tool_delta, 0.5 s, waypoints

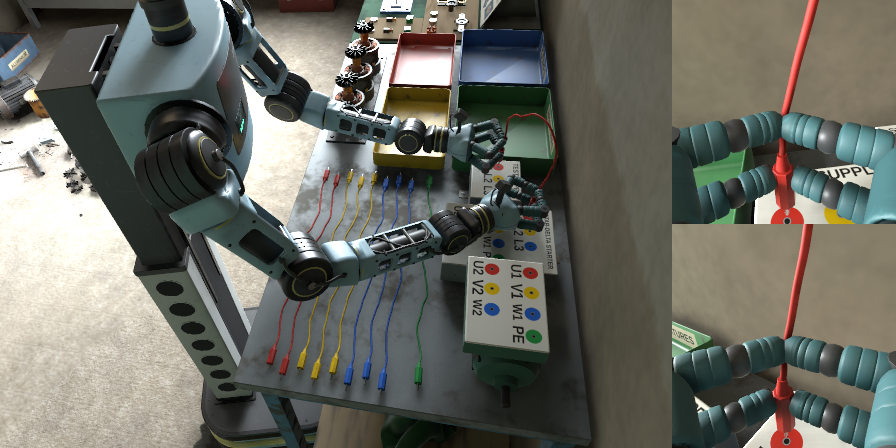R 347 772 728, 91 3 42, 41 5 -91, 0, tips 19 -5 108, 19 6 108, -19 11 107, -19 -12 108. L 316 770 876, 96 0 -28, -28 8 -96, 0, tips 19 5 108, 19 -7 109, -19 -11 108, -19 11 108. Base. Camera 894, -7 75 66, 100 9 0

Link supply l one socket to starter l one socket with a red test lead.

R487500500t500509493i500486489m500489492r500513490 L486501500500499501501t500491492i500514487m500513490r500487490 B500500500
